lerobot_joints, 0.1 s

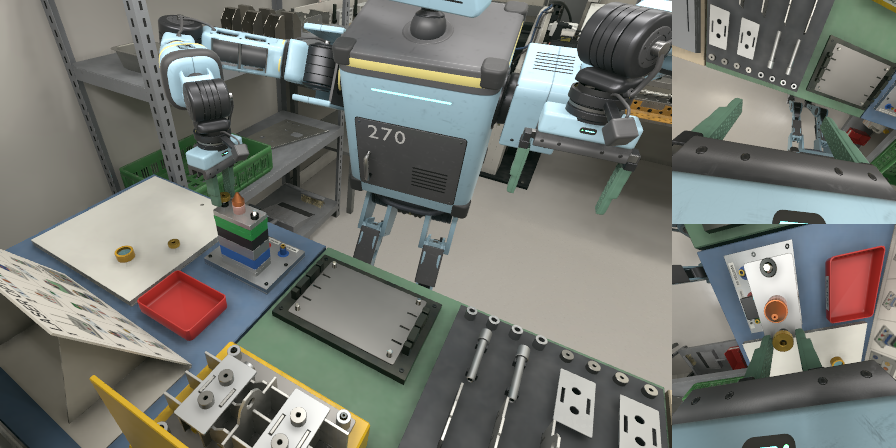R joints 134 66 -114 123 -83 83 148, 402 -311 173, 1 0 -100, 100 -6 1, 32. L joints 5 133 33 119 132 -80 43, 371 290 343, 0 0 -100, 0 -100 0, 110. Torso joints 459. Base. Camera 950 191 648, -73 -31 -61, -42 91 3
{"right_j1.pos": 133.8, "right_j2.pos": 65.5, "right_j3.pos": -113.7, "right_j4.pos": 122.5, "right_j5.pos": -83.0, "right_j6.pos": 82.9, "right_j7.pos": 148.1, "right_grip.pos": 29, "left_j1.pos": 5.1, "left_j2.pos": 133.2, "left_j3.pos": 32.8, "left_j4.pos": 118.5, "left_j5.pos": 132.0, "left_j6.pos": -80.0, "left_j7.pos": 43.2, "left_grip.pos": 100, "t1.pos": 458.5, "forward.pos": 0.0, "left.pos": 0.0, "turn_left.pos": 0.0}

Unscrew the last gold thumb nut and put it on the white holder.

{"right_j1.pos": 133.0, "right_j2.pos": 65.7, "right_j3.pos": -112.7, "right_j4.pos": 122.4, "right_j5.pos": -83.1, "right_j6.pos": 83.3, "right_j7.pos": 137.1, "right_grip.pos": 0, "left_j1.pos": 5.1, "left_j2.pos": 133.2, "left_j3.pos": 32.8, "left_j4.pos": 118.5, "left_j5.pos": 132.0, "left_j6.pos": -80.0, "left_j7.pos": 43.2, "left_grip.pos": 100, "t1.pos": 458.4, "forward.pos": 0.0, "left.pos": 0.1, "turn_left.pos": 0.0}
